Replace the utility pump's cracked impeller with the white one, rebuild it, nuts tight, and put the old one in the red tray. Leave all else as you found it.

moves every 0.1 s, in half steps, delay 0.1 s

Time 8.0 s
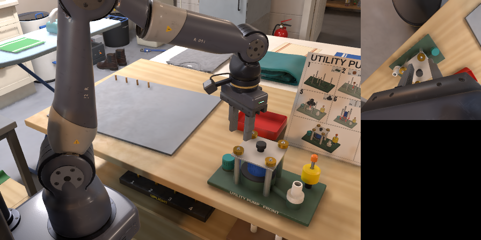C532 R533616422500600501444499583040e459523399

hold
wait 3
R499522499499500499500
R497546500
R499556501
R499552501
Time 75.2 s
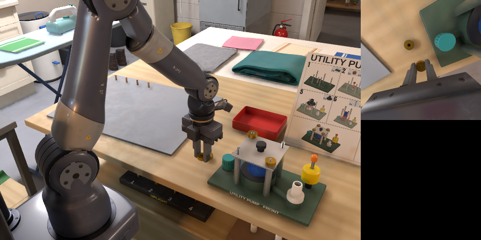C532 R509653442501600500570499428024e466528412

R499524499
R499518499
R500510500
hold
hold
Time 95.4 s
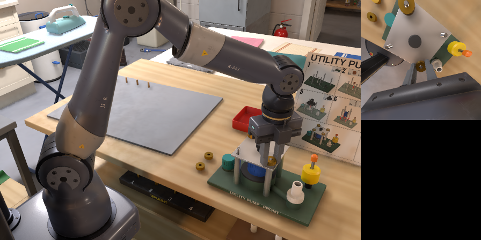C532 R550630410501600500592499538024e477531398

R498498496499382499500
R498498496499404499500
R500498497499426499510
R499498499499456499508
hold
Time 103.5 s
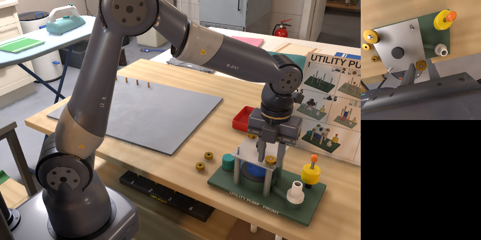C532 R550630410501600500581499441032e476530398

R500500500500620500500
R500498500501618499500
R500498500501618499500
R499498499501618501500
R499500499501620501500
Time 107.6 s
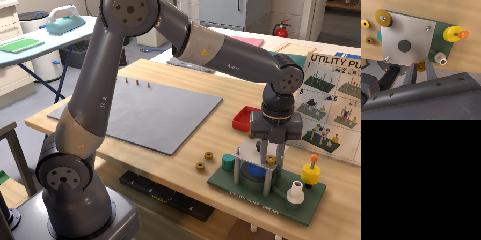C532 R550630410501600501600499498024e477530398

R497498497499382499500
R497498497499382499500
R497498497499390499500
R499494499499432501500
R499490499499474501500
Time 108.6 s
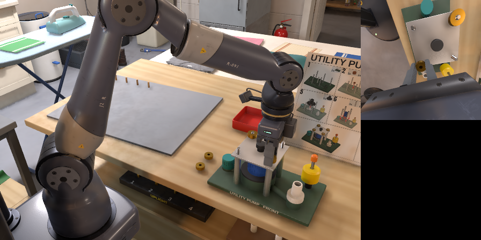C532 R550628410501600500548500588024e476530398

R499460501501510499500
R495454509500522500500
R486462530500542500500
R477474555500560500500
R466492578500580500500
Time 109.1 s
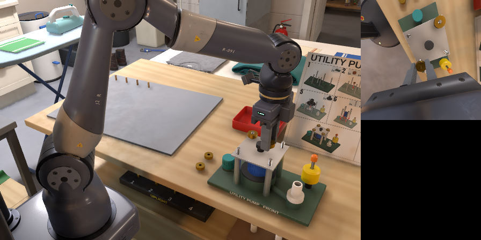C532 R548619414502600500568499574024e472528398

R457504594501596499500
R453510601503602500500
R455514600503602500500
R456524598501604501500
R460536591501600501500
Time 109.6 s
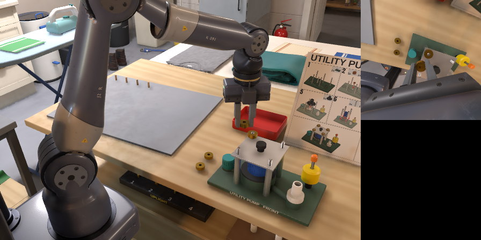C532 R536621440502600500600498492024e467527406

R468556574503598500500
R472576563503602500500
R475590556503604500500
R479594549503602500500
R482592538503596500500
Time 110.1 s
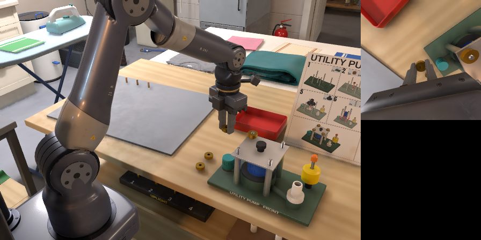C532 R528640459501600500552499415024e471532417

R484584529501584499500
R491562516501558499500
R496544504500534500500
R500528497
R500520497
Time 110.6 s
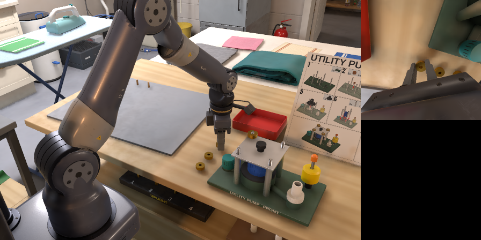C532 R526658465501600500498500400024e479539427

R499510499
hold
hold
R499502499501500501516
hold
hold
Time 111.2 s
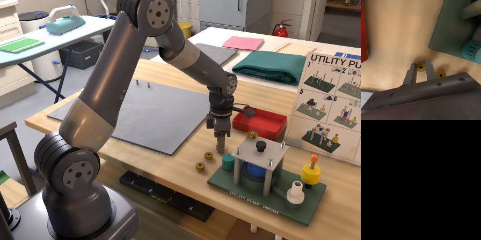C532 R526660465501600500498500400024e480541428

R500498500
hold
hold
R500484497500504500500
R500458497500508500500
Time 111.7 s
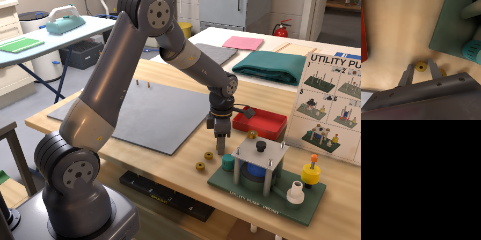C532 R526660465501600500498500400040e480541428

R505432491500530500500
R513410480500568500500
R524400468500594500500
R531400458500604500500
R536404449500606500500
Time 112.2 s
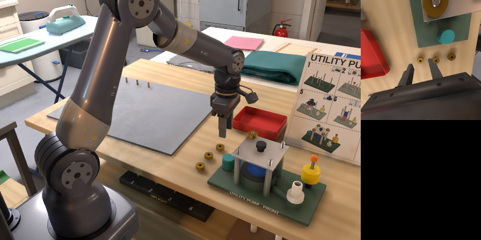C532 R530639460501600500446501416040e473533420

R540408442500608500500
R543420439500600500500
R546436439500592500500
R537464447500576500500
R529492459500558500500
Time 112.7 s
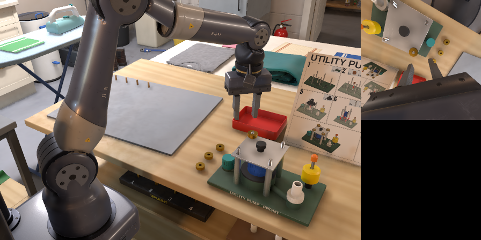C532 R541618444501600501400501493040e470529409

R517516475499538499500
R508530488499522499500
R501528496500512500500
R499514499
hold
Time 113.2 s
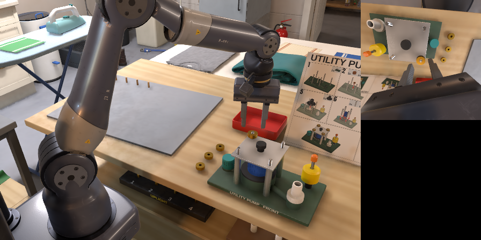C532 R544622439501600500402501520040e473530408

hold
hold
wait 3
R500520500
R503540500
R501542499
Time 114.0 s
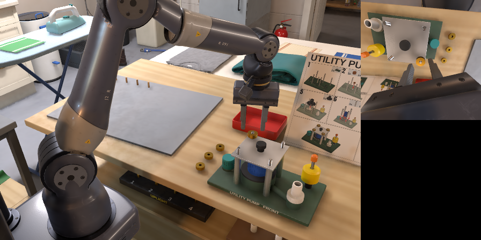C532 R544625440501600500402501520040e474530408

R499530499
R499514499
R500504500
hold
R499500499500500500460
hold
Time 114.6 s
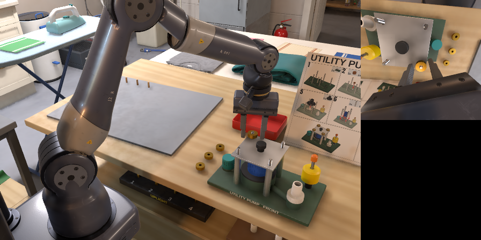C532 R545631440501600500402501520040e476532409

hold
R500498500
hold
hold
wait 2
R500498500500454500500
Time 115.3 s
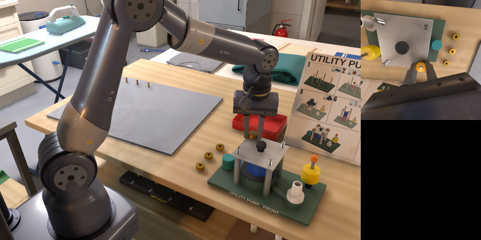C532 R545631440501600500402501520024e476532409

R500498500499408499500
R500498500499388499500
R500498500500386500500
R499498499500388500500
R499498499499388499500
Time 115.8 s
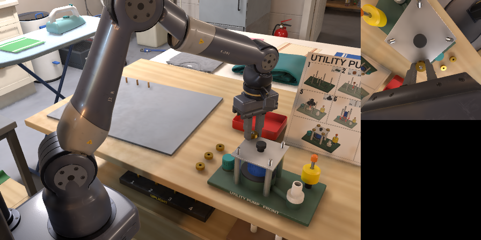C532 R545631440501600500415501447024e476532409

R499498499499388499500
R497498500499388499500
R499498499499388499500
R499498499499386499500
R499498499497386500500
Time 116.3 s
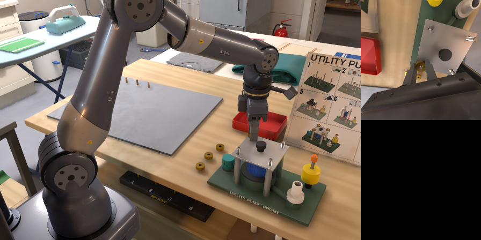C532 R545631440502600501504501400024e476532409

R497498497497388500500
R497498497499390499500
R497498497499386499500
R497498497499386499500
R498498496499388499500
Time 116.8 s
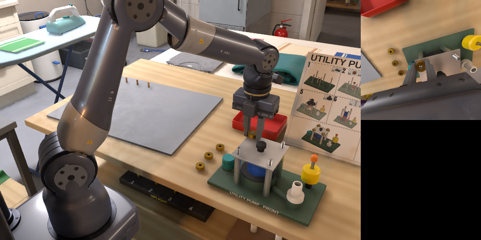C532 R545631440501600501589500455024e476532409

R500498497497386497500
R500498497497390497500
R500498497499390499500
R500498497499390499500
R500498497499408499500
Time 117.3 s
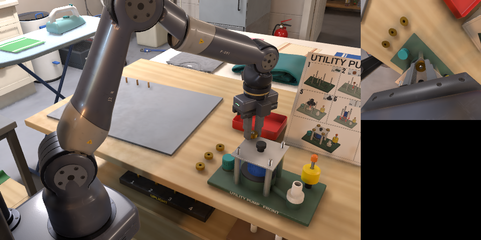C532 R545631440501600500584499555024e476532410

R500498497499430499510
R500498497499460499508
R500498497499486499500
hold
R500500500501508499500
